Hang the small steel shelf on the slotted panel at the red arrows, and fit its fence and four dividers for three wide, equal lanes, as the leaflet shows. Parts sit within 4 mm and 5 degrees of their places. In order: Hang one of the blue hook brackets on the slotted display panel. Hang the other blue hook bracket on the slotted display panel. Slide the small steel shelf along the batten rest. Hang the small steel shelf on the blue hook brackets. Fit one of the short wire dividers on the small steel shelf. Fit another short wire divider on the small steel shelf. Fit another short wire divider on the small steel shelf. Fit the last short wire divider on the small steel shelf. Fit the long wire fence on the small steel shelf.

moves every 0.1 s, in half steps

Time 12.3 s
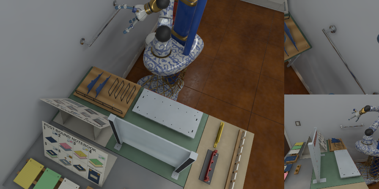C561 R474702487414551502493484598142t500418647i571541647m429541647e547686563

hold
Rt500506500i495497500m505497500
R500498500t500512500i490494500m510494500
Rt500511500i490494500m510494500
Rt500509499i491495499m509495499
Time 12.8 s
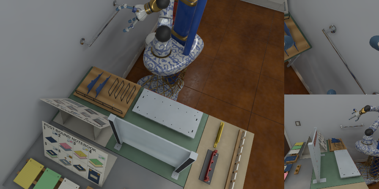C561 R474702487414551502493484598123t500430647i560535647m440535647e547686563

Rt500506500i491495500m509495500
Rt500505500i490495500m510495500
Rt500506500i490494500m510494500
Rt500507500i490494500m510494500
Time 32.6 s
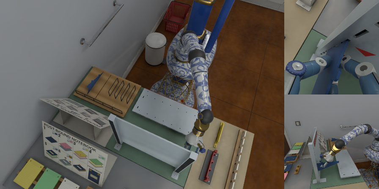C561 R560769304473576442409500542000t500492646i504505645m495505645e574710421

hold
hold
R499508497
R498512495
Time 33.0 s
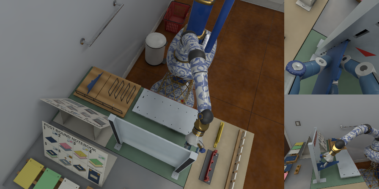C561 R560770304473576442409500542000t500492646i504505645m495505645e574710421

R498516495
R498510499t500528480
R497512497
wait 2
Rt500522486i475484478m526484478
Rt500508496i491494494m510494494
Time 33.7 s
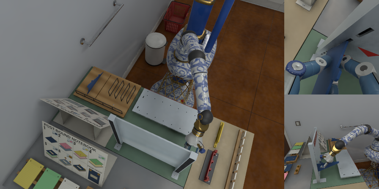C561 R560771304473576441409500542000t500492646i505505645m495505645e574711421

Rt500499500i501500500m499500500
R497510497t500499500i501500500m499500500
Rt500498500i501500500m499500500
Rt500498499i501500499m499500499
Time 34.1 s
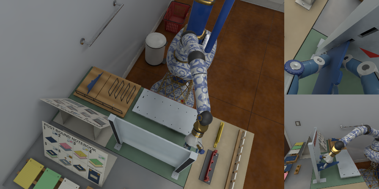C561 R559772303473577442409500542004t500489647i507506646m493506646e574712420

Rt500495499i504502499m495502499
Rt500488500i510505500m490505500
Rt500488501i513506501m487506501
hold
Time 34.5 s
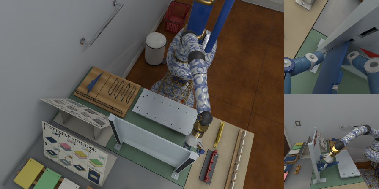C561 R559772303473577442409500542027t500477647i517511646m483511646e574712420

Rt500497500
hold
R501496503
R506478511
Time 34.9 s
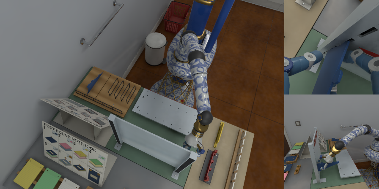C561 R560772304473577442409500542033t500475646i521513647m479512647e574711421

R511456524
R516432538
R516418548
R502422562500500500500
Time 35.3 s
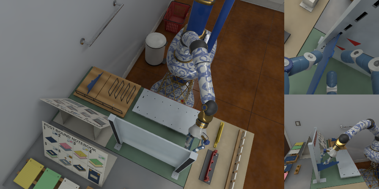C561 R563757312473576441409500542033t500475646i521513647m479512647e574699428

R477440573497502501500
R447474577497502503500
R426506575497500503500e483444565
R418522574495500502500
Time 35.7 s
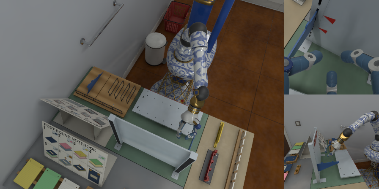C561 R551753328471573438409499542033t500475646i521513647m479512647e572684443

R416522575495502502500
R416522575497502503500
R416522573495500502500
R418522574495500502500
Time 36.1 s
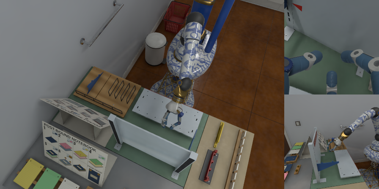C561 R533758344469569435409500542033t500475646i521513647m479513647e568677454

R418522574495502502500
R416522573495502502500
R417524571495500502500
R416522573495500502500
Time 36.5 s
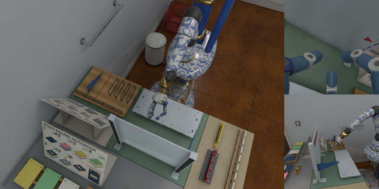C561 R515763360468566432409500542033t500475646i521513647m479513647e565674461

R418522574494500504500e479498517
R419522572494500504500
R417522571494502504500
R418522574495502502500
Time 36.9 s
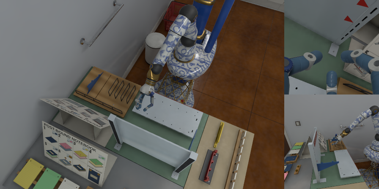C561 R497767375466561429410500543033t500475646i521513647m479513647e560674464

R418524574495500502500
R416522573494500504500
R417522571494500504500
R419522572494500504500
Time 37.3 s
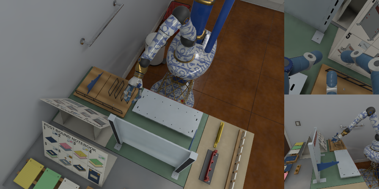C561 R479772391465557426410500543033t500475646i521513647m479513647e551676465

R416522573494500504500
R416522573492502503500
R416522573493502501500
R419520572495500502500
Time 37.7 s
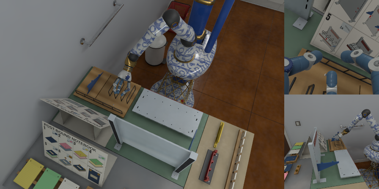C561 R461777406463553424410500543033t500475646i521513647m479513647e539682466

R418522574494500504500
R416522573492500503500
R416522573494502504500
R419522572494502504500
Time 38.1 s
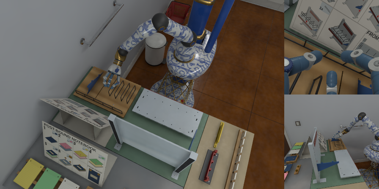C561 R443781422462549422410500544033t500475646i521513647m479513647e525691470

R419522572494500504500
R417522571492500503500
R416522573491502505500
R420520570493502506500
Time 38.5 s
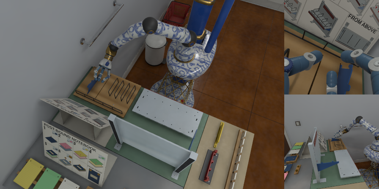C561 R425786437461544419410500543033t500475646i521513647m479513647e512704477

R426520566494502504500
R440516553495502502500
R457510538497502503500
R479504519
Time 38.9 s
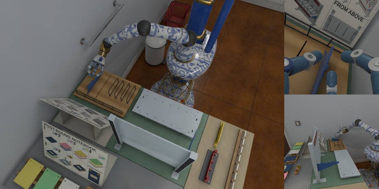C561 R414789447461541418410500543033t500475646i521513647m479513647e504716485

hold
hold
hold
hold
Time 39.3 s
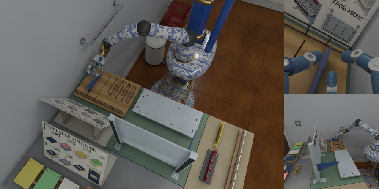C561 R413789448460541418410500544033t500475646i521513647m479513647e503717485

R493518491
R486542483
R480562476500498500500
R479568473
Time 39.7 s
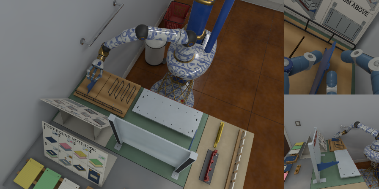C561 R410799444461541418410500543033t500475646i521513647m479513647e500724485

R484558478
R490542483
R495522491
hold
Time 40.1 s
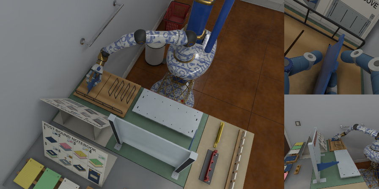C561 R407807441461541418410500543033t500475646i521513647m479513647e498734484

R500500500
hold
Rt500502500i498498500m502498500
Rt500505500i496497500m504497500
hold
